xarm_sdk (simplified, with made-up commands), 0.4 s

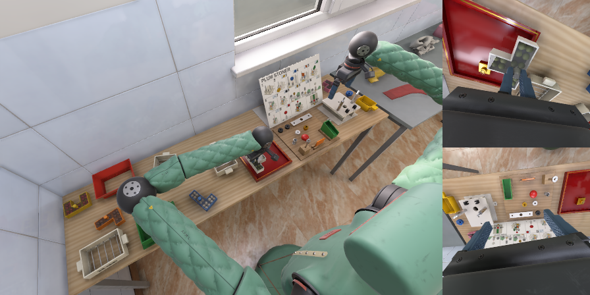R 524 -548 320, 0 0 -100, 0 100 0, 110. L 579 -107 106, 14 0 -99, 0 100 0, 15. Base. Camera 216 272 958, 50 -28 -82, -58 -81 -8
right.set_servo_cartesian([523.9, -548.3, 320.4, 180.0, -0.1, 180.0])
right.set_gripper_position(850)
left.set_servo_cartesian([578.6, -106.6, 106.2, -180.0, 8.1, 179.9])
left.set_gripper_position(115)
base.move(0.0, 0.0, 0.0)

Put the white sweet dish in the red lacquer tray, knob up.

right.set_servo_cartesian([523.9, -547.8, 320.8, 180.0, -0.1, 180.0])
left.set_servo_cartesian([575.2, -108.7, 90.2, -179.8, 8.0, 179.9])
left.set_gripper_position(9)
base.move(0.0, -0.1, 0.0)
